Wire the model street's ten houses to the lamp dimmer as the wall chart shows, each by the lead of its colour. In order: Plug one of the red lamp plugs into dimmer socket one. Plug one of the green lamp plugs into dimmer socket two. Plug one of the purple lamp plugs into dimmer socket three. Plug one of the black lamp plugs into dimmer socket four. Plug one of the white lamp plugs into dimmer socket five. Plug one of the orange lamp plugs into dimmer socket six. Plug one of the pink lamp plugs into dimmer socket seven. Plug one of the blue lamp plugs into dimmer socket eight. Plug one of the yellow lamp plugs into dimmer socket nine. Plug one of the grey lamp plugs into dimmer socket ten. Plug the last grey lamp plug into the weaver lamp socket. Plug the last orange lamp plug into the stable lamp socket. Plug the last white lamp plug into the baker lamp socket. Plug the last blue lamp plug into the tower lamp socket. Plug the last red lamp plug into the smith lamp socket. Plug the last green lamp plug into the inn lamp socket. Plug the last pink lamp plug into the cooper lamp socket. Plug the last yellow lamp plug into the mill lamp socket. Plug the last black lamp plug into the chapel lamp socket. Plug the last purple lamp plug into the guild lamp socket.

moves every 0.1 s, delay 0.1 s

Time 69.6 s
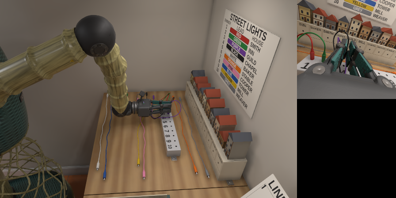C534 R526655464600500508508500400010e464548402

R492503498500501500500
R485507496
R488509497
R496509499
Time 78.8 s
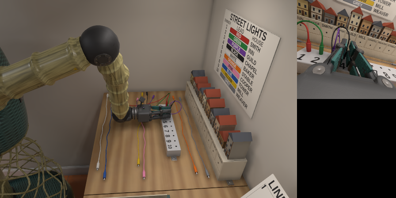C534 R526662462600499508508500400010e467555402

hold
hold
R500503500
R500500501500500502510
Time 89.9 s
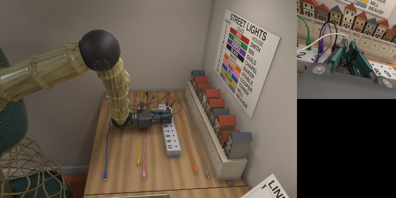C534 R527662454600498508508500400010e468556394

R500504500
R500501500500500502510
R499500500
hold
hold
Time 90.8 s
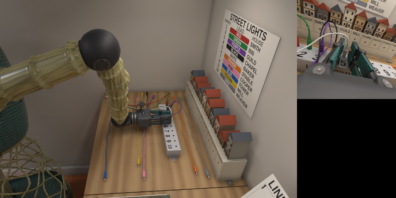C534 R525662454600500508508500400020e468555394

R480477497498500501500e490476494
R486471490493497506500e481459484
R498469482487495511540e471444474
R509478473482492516500e465441468
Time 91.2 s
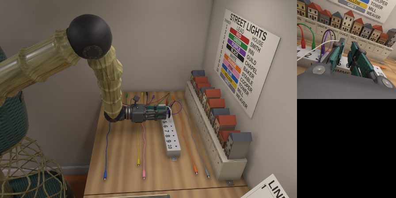C534 R520651449599509511512491401020e460538387

R517491468478489519500e464446470
R520499467477487521500e464453476
R519501468477486521500
R518501469477485521500
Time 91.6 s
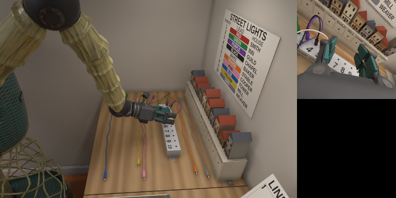C534 R528649435589542520535466413060e445518377

R517501469478484522500
R517501470479484522500
R517501470480483521500
R517501470480481521500
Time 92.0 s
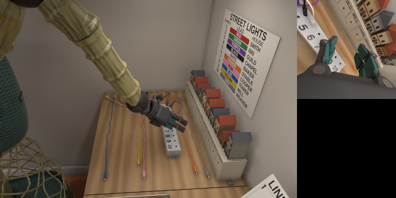C534 R536650421565573520567458439060e436509380

R518501468481480522500
R518501466482479522500e511510506
R519501466483478522500e518518498
R519508466484478521500e526528495
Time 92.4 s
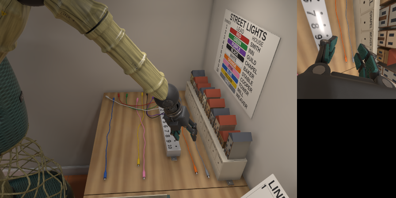C534 R543650407532594513593472475060e440512382

R518518467486479521500
R515531473489482518500
R511543482493486514500
R505543490496492508500
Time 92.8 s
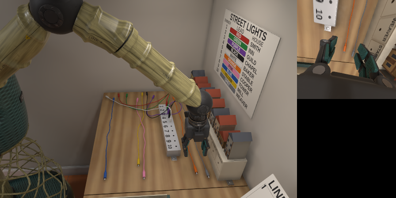C534 R550662395503600502600497504060e454530380

R502531496498496503500
R500515500
hold
R499501501
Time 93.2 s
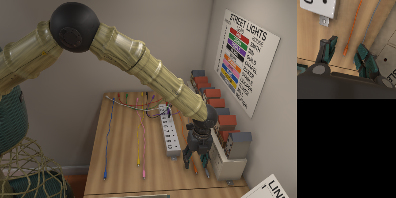C534 R551671394500600501600500508060e458536381

hold
hold
R500500501499500500460
R501502501499500500460
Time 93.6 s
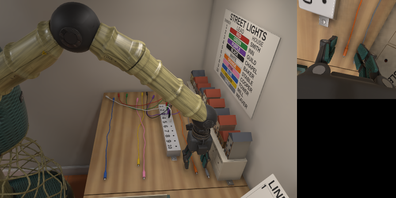C534 R551671394500600500600500508059e458536381

R501504501499500500460
R501506501500500500476
R500506501500500500500
R499505500
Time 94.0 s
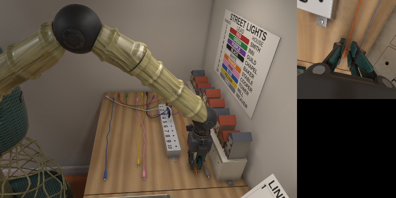C534 R551673394500600500600500508018e459538382

R499505500
R500505500
R500505500
R500505500
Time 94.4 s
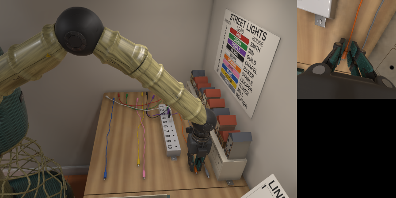C534 R551675394500600500600500508018e460539383

R500499500
hold
R500500500
hold
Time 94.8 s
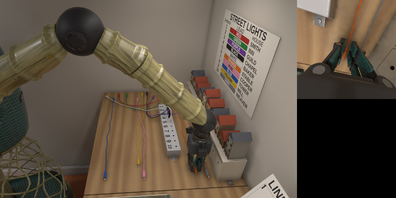C534 R551675394500600500600500508018e460539383

hold
hold
R500499501
R500499501500500500483
hold
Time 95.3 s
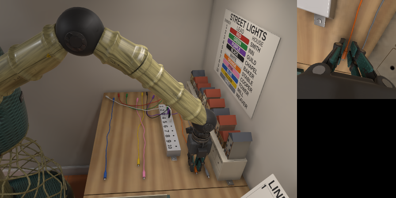C534 R551675394500600500600500508013e460539383

hold
hold
hold
hold
R499493500
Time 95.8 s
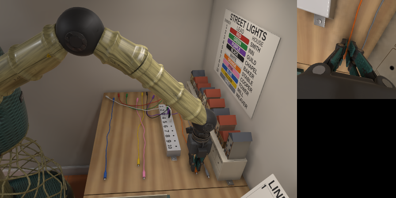C534 R551675394500600500600500508010e460539383

R499484501
R496471506501504499500
R493462513503509497500
R489456522506515493500
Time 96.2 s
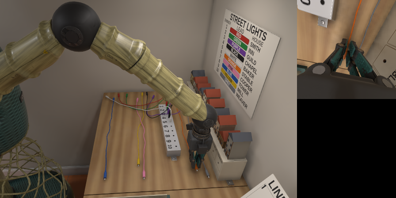C534 R550667395502600501600498503010e455531383

R485457529509521490500
R486465533511525488500
R489476535513526485500e472468507
R494488537514525483500e478477507
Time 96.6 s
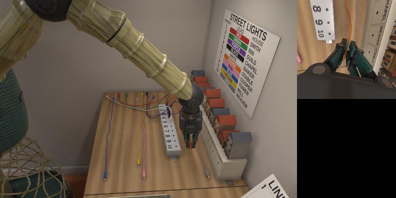C534 R545650408521597511594484470010e442514387

R497495536515524482500e485485508
R499499534515523481500e491491505
R499500532516522480500
R498499531516520479500
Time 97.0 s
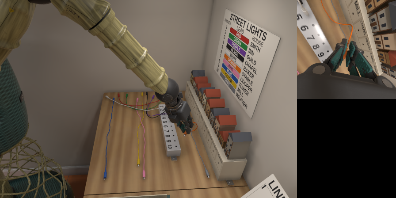C534 R544648423552584518570471435010e437510390

R496499529516519478500
R492499527517518477500e515515486
R487499525518516476500e520521487
R483498521518514476500e525527488
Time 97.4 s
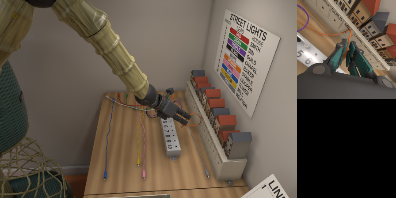C534 R541647435581557517538472412010e442515387

R480498519518512476500e528533494
R479499518518510476500e530538504
R478501518518509475500e534546507
R482507515515507479500e533549507
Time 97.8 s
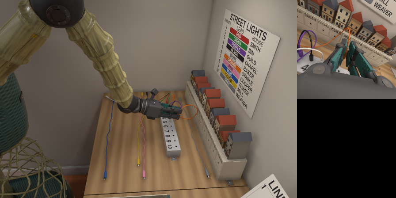C534 R532646444597522512515488402010e454529386

R487517511511504484500e531552503
R494520506506502490500e526547493
R498518502e517533491
R500512500
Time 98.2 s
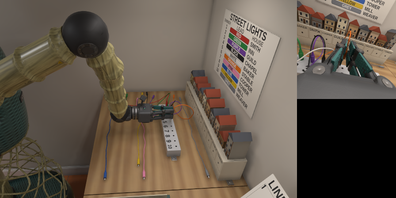C534 R527653448600501507507500400010e464547385

hold
R500501501500500500500
hold
hold
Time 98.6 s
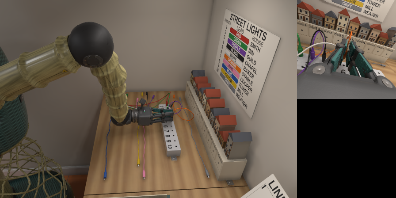C534 R527655448600500508508500400010e465549385

hold
hold
R500501499
R500503498
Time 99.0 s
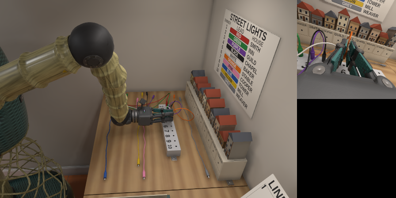C534 R527655448600500508508500400010e465549385

R500505497500500499500
R500505497
R500505497
R500504498
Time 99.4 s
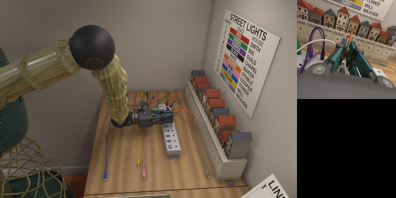C534 R528657447600500508508500400010e466551385

R500504498
R500505498
R500506499
R500506500
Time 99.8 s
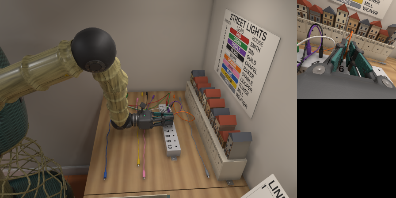C534 R528659445600500508508500400010e467553385

R500505501
R500507500
R500507500
R500509500
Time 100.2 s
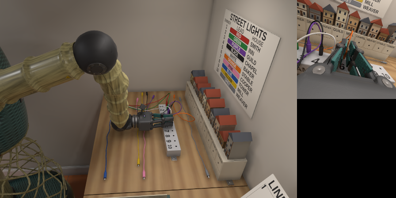C534 R528661446600499508508500400010e467555385

R500510500
R501510500
hold
hold
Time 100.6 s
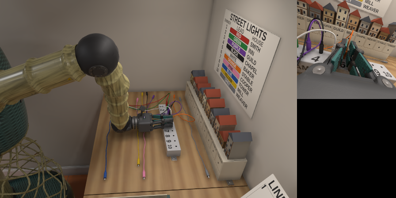C534 R528662446600498508508500400010e468556386

R500503500
R500500500500500502510
Re498495501
R500499500
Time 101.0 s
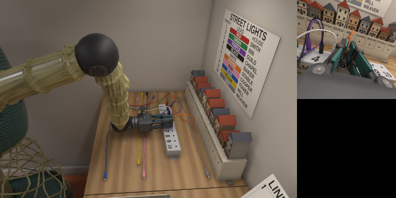C534 R528662446600499508508500400020e468555386

hold
R499499500
R495499499
R489496499
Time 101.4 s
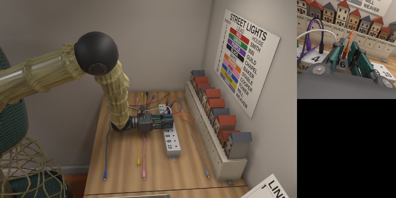C534 R527662445600500508508500400020e467554386

R482487499499499500500
R478478497498498501500
R480471491494494505500e479458483
R484470484489490510540e468443474
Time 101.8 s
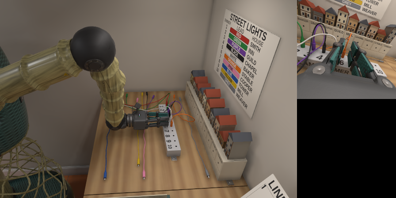C534 R519656444599502511511498401020e462544381

R487479476484485514500e461440466
R489492470480482517500e457444463
R490500468479481518500e456450466
R490501468479481518500e455455471
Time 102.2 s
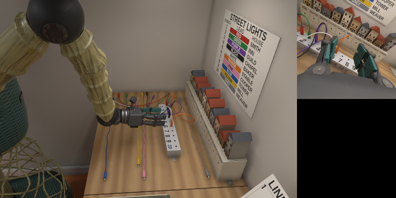C534 R514648433592528529535478409060e445520367

R490501468479481519500e456460475
R489501466479481519500e458466477
R490501465478480519500e463473478
R490501465478480519500
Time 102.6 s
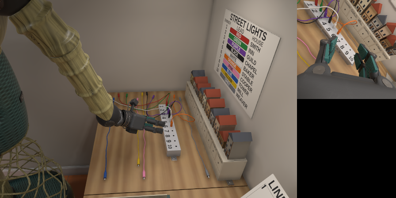C534 R509649419570560539566467433060e428506356

R491501466478481519500
R491501466478481519500
R491501465478481519500
R490503465478481519500
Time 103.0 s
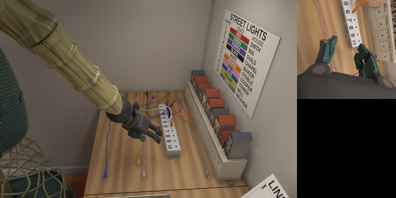C534 R505650403538587530590472466060e420504346

R491513468478481518500e513508503
R493525472479482517500e525514515
R496538479483486514500
R497543487488490510500
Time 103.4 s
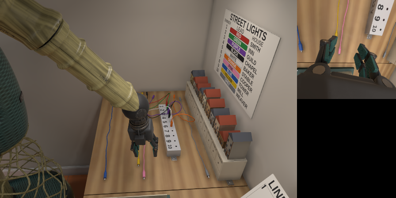C534 R500657390508599508600492498060e428509350

R498535495493494506500
R500521499
R500509500
hold
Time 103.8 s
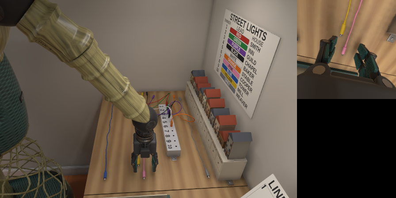C534 R500670387500600500600500506060e436515356

hold
R500501501500501500462
R500503501500507500500e502501503
R500504500500514500500
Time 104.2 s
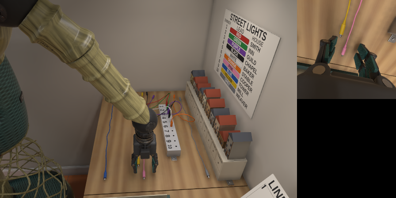C534 R500671387500600500600500504052e437515357

R501505500500514500500
R501505501500507500500
R500505501
R499505500
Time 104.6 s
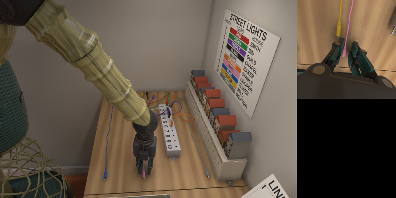C534 R500673387500600500599500489022e439515360

R499505500
R500505500
R500506500
R500506500
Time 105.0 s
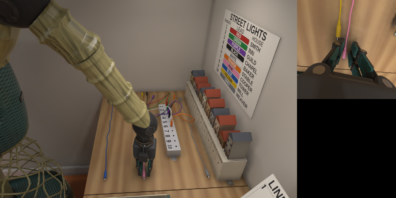C534 R500675387500600500599500489022e440517361

R500500500
hold
hold
hold
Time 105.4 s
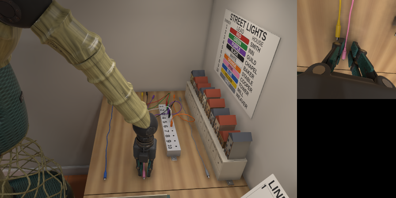C534 R500675387500600500599500489022e440516362

hold
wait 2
R500499501500500500490
R500499501500500500490
R500500500500500500480
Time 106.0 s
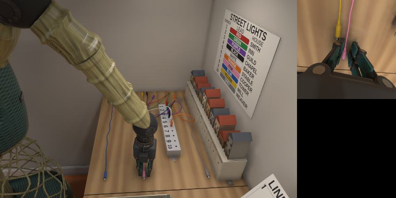C534 R500675387500600500599500489012e440516361

R499500500
hold
hold
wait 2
R500493500
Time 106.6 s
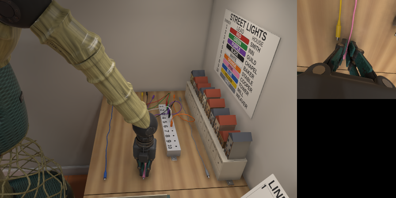C534 R500675387500600500599500489010e440516361

R500484501501501500500
R498471506503503497500
R496460513506506493500e469475487
R494454524511511488500
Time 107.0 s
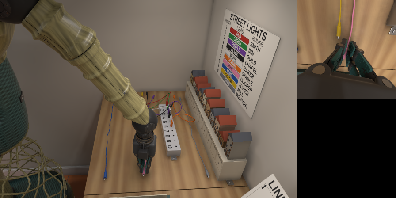C534 R500666389504600503599497485010e431509358

R493455533517515484500
R494466539520517481500
R496479543521518480500
R497491545521519479500
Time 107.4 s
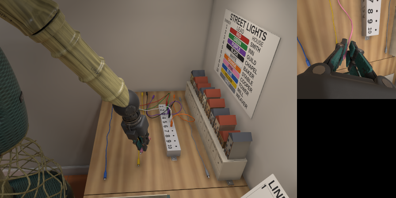C534 R498650403532592523589479461010e417498358

R499496545521519479500
R504498540520518479500e521509522
R512499534520518479500e532520516
R524500527521519479500e542530512
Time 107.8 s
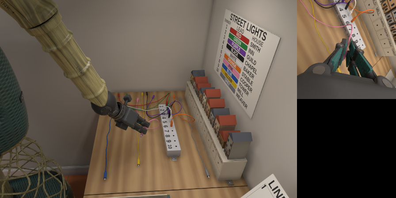C534 R499647422565568533566471431010e424500369

R533500524521519479500e548540510
R538499522520519478500e551547511
R539499520520519478500e551552515
R539500519520519478500e550555519
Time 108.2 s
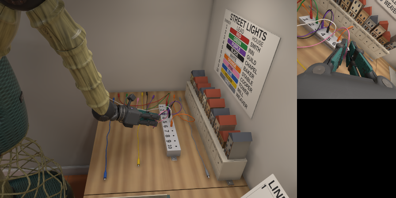C534 R513647432590534527535479409010e444518375

R536502519519518479500
R528511515515514483500e542562505
R519519510510509488500e535558497
R510520503506505493500e523542500
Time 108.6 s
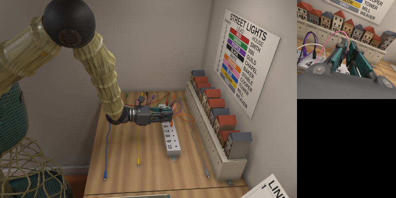C534 R527649439599504509510497401010e461542378

R503517502e512522505
R499509502
R499503501
hold
